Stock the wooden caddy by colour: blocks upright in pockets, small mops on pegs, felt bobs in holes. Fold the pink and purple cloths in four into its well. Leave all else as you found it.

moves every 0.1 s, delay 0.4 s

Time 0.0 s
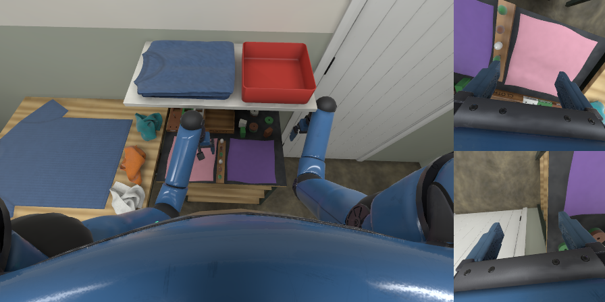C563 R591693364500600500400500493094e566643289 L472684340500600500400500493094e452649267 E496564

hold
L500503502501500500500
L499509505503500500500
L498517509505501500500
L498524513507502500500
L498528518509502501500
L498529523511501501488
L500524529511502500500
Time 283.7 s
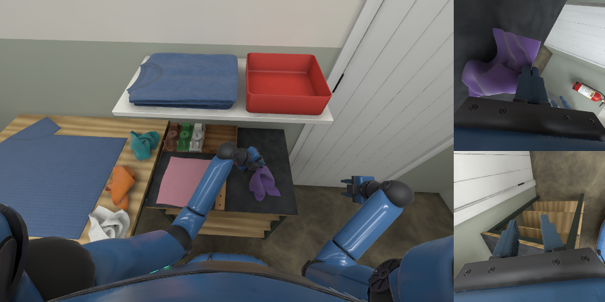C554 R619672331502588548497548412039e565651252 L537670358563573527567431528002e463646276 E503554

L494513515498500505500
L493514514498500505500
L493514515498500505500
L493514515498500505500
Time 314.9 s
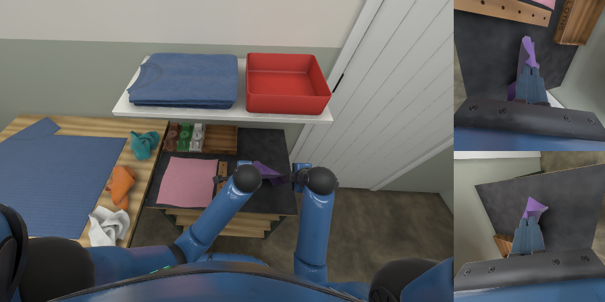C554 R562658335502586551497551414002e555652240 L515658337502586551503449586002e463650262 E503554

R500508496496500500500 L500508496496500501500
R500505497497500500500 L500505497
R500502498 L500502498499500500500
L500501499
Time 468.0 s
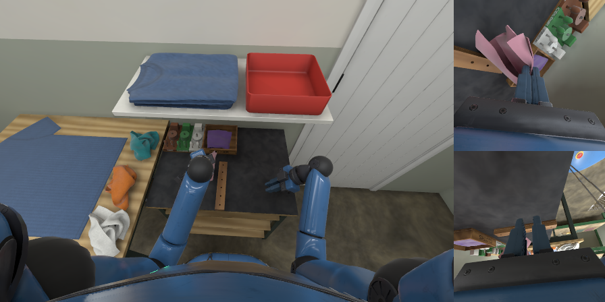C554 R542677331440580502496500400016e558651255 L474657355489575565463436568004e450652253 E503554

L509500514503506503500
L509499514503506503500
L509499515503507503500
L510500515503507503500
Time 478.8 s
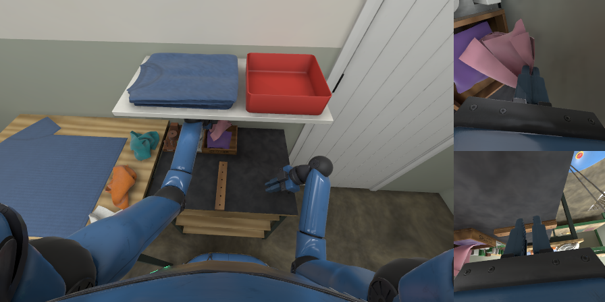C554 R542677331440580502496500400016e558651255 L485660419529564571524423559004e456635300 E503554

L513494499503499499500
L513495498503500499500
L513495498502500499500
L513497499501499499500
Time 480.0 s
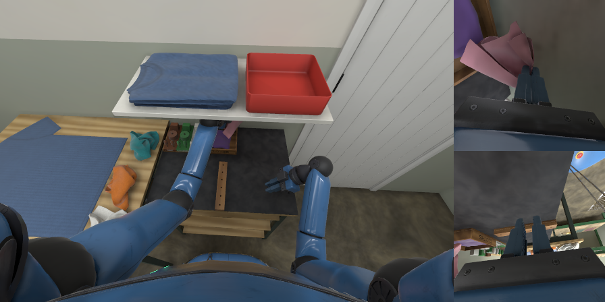C554 R542677331440580502496500400016e558651255 L502653418530556578520417552004e462636297 E503554

L513500499
L513502499
L511505500499499501500
L508510500497499501500
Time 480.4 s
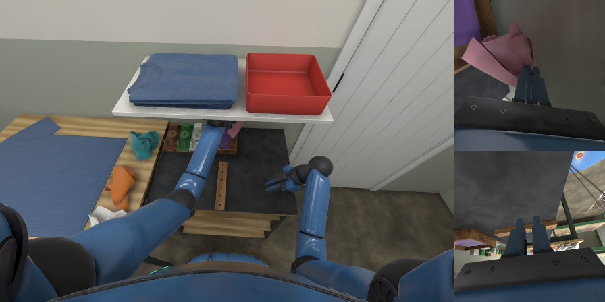C554 R542677331440580502496500400016e558651255 L508654418529556578519417553004e466635298 E503554

L506512500495500502500
L503510500496500502500
L502507501497500501500
L501504500
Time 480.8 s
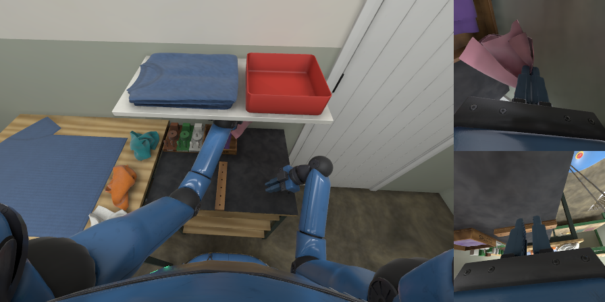C554 R542677331440580502496500400016e558651255 L513655417527557578519418553004e468634298 E503554

hold
hold
hold
hold
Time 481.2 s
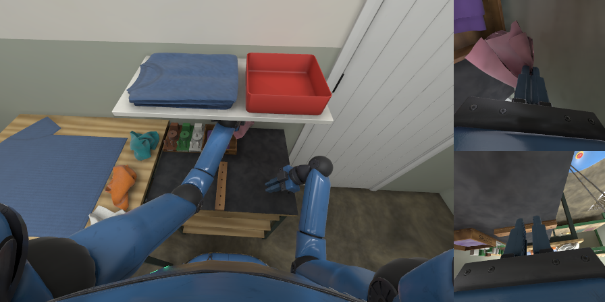C554 R542677331440580502496500400016e558651255 L515660418526562574520421558004e469632300 E503554

hold
L498501500
L496502500499500501500
L495503500
L494503501
L493504500499500500500
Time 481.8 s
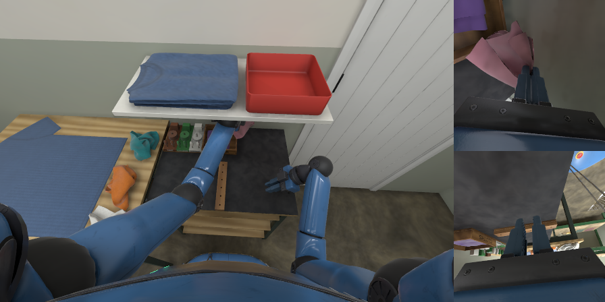C554 R542677331440580502496500400016e558651255 L515660418526562574520422559004e469632301 E503554

L494504500
L494504500499500500500
L494504500
L493504500499500501500
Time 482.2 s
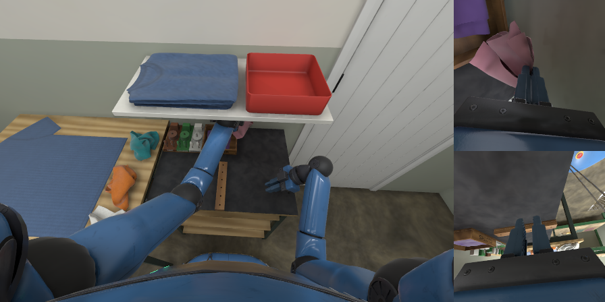C554 R542677331440580502496500400016e558651255 L513661418525563573521422559004e469632301 E503554

L493504499
L493503499499500500500
L493503500499500500500
L493503500499499501500
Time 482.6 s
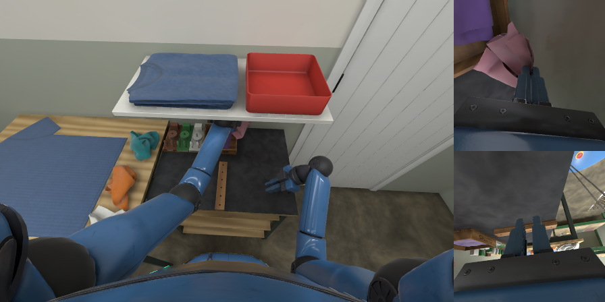C554 R542677331440580502496500400016e558651255 L510663418525564573521423560004e467632301 E503554

L494503499499499501500
L493503499
L493503500499499500500
L493503500
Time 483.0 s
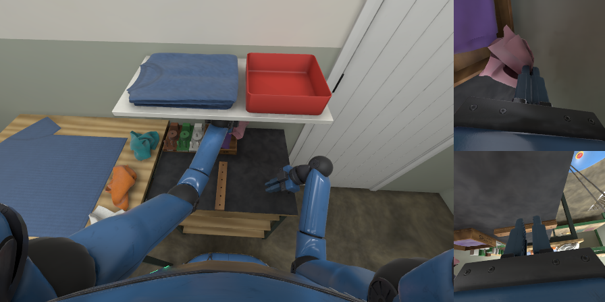C554 R542677331440580502496500400016e558651255 L507665418525565572521424561004e466633301 E503554

L493502500499500501500
L493503499498500501500
L494503499
L494503499499499500500
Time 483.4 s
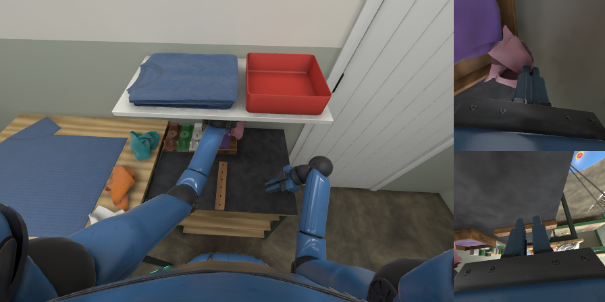C554 R542677331440580502496500400016e558651255 L504666418523566571521425563004e465633300 E503554

L495502500
L497500500
hold
hold
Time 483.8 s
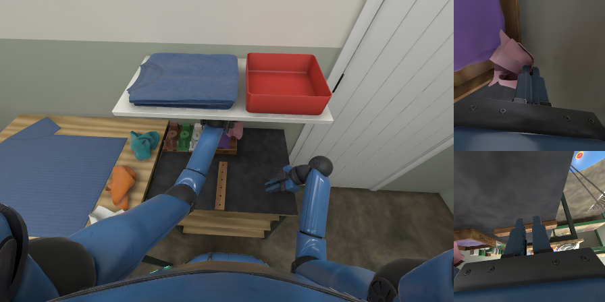C554 R542677331440580502496500400016e558651255 L501668417523568570521427564004e464633300 E503554

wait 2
L502496500501500500500
L505493499502501500500
L508489499503501499500
L510485499504501498500
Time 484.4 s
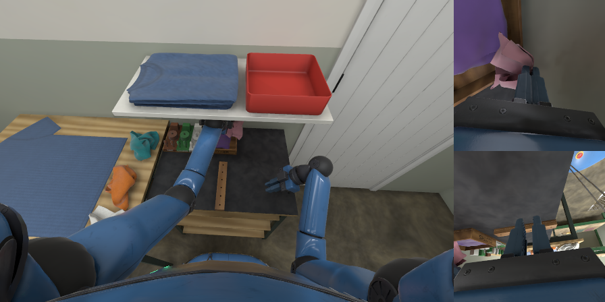C554 R542677331440580502496500400016e558651255 L500668417522568570521427565004e463633300 E503554

L510482497505502498500
L509481495505502498500
L505481491505501498500
L501481487505500498500
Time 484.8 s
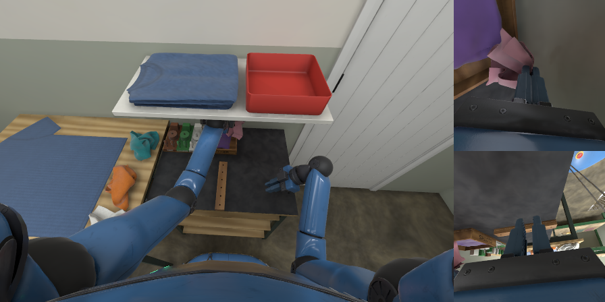C554 R542677331440580502496500400016e558651255 L502665417523565572521424562004e464634299 E503554

L497484484504500499500
L495486483504500499500
L493490483503500499500
L491493482
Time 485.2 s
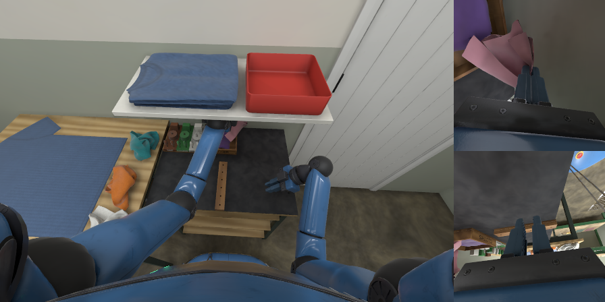C554 R542677331440580502496500400016e558651255 L505656414527559576519419556004e464636296 E503554

L489496482
L488498481
L488499481
L488500481499500500500
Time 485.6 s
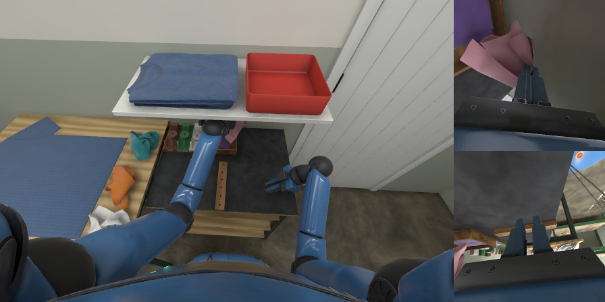C554 R542677331440580502496500400016e558651255 L502651406527555579518416552004e461642287 E503554

L488500482
L487500482499500501500
L487500482499500501500
L488500481
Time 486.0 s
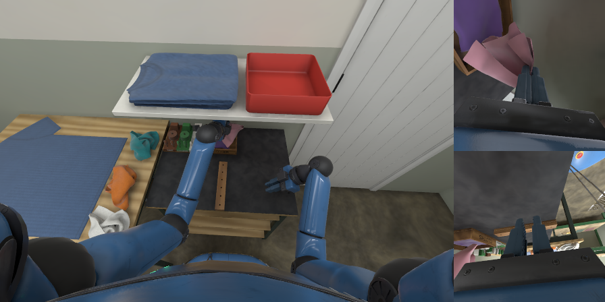C554 R542677331440580502496500400016e558651255 L498650398527555579518417552004e459645281 E503554

L488500481499500500500
L487500482
L487500483499501501500
L486501483498501501500
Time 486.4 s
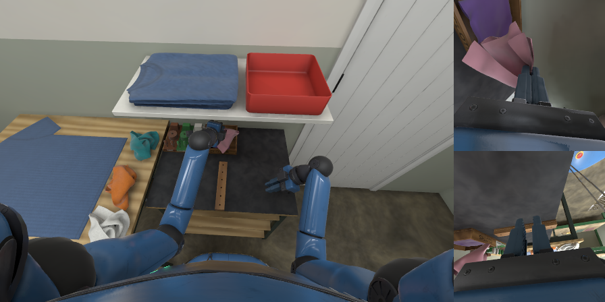C554 R542677331440580502496500400016e558651255 L492650390527557578519418553004e456648274 E503554

L484502484498500501500
L484503484498500501500
L483503485497500501500
L483502486497500501500
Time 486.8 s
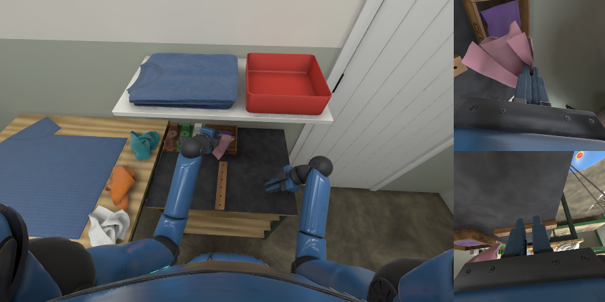C554 R542677331440580502496500400016e558651255 L487650382527558577520419555004e453650267 E503554

L483503486497500501500
L483503485
L482503485498500501500
L483503486497500501500
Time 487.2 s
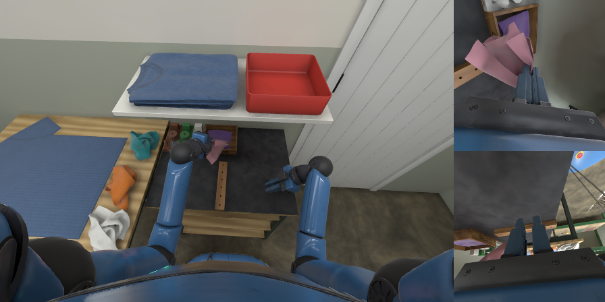C554 R542677331440580502496500400016e558651255 L479652374526562574521421558004e450651260 E503554

L483503486497500501500
L483503486498499501500
L483503486498500501500
L482503486497500501500
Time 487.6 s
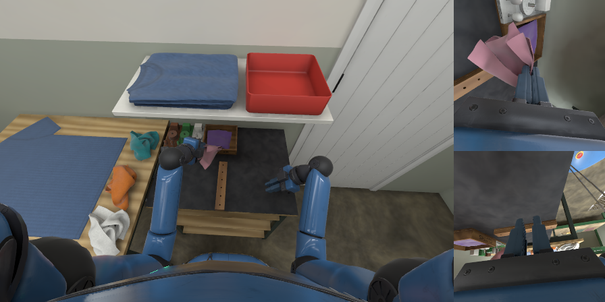C554 R542677331440580502496500400016e558651255 L472653368526564572522423560004e448652256 E503554

L484503487497500501500
L486502489498500501500
L489502491498500501500
L492502493
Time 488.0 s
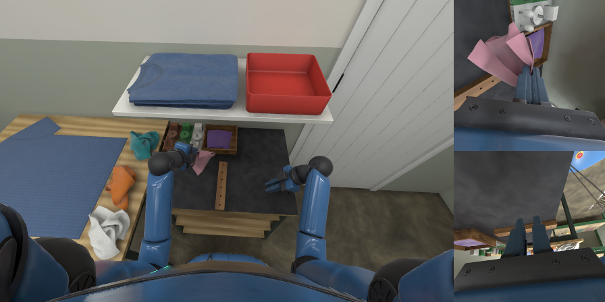C554 R542677331440580502496500400016e558651255 L464654362525567570522426563004e447652251 E503554

hold
L499500499
hold
hold
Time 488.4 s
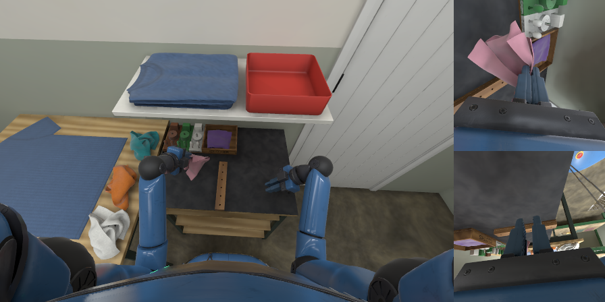C554 R542677331440580502496500400016e558651255 L459655357524570568523428566004e447652247 E503554

hold
L500502501
L500505501499500501500
L499508501
L499509502499500500500
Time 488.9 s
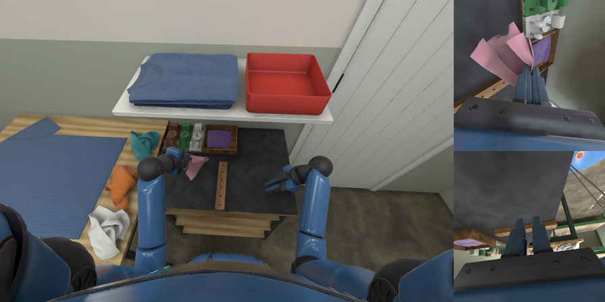C554 R542677331440580502496500400016e558651255 L458656357524570568523428566004e447652247 E503554

L499510502499500500500
L499511502498500501500
L499511501
L500511501499500501500
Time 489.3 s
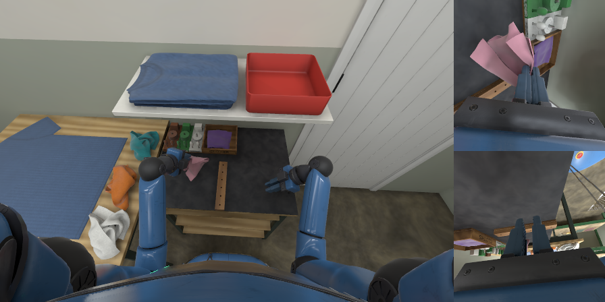C554 R542677331440580502496500400016e558651255 L458658357523570567524429566004e447652247 E503554

L500511501499500501500
L500511500498500500500
L500511498498499500500
L500511497498498501500
